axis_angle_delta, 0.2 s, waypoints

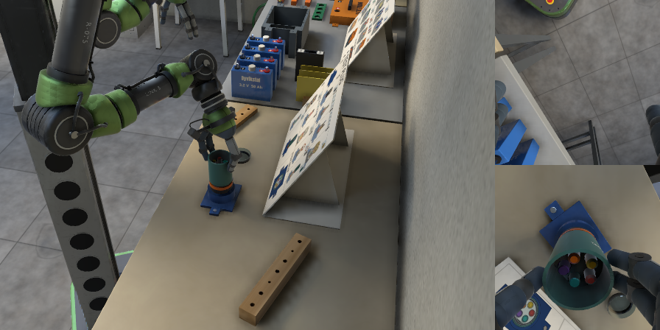R 256 -200 973, -1 1 -100, -49 87 2, 55, tips 0 -37 145, 12 36 147, -12 35 147. L 272 420 1042, 0 0 -100, -51 86 0, 126, tips 0 75 145, 12 -74 147, -12 -74 147. Base. Camera 35 -1206 1802, 22 74 -64, 96 -28 0

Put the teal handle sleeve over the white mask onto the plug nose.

right position: 0.0 -0.1 -0.4; rotation: 0.24 0.20 0.95 23.2; gripper: 6.7; thumb: 0.0 -0.8 0.0; index: 0.0 0.8 0.0; middle: 0.0 0.8 0.0
left position: 0.0 0.0 0.0
base: 0.0 0.0 0.0
